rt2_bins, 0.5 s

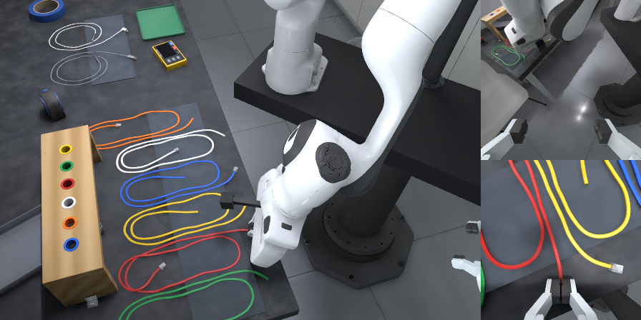R 582 -176 795, 19 -40 -90, -90 -43 0, 2. L 479 186 934, 4 -81 -59, -98 9 -19, 80. Camera 959 20 1579, -52 -32 -79, -53 85 1

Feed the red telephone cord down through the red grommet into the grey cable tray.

0 119 136 133 128 128 134 255 128 128 128 128 128 128 0
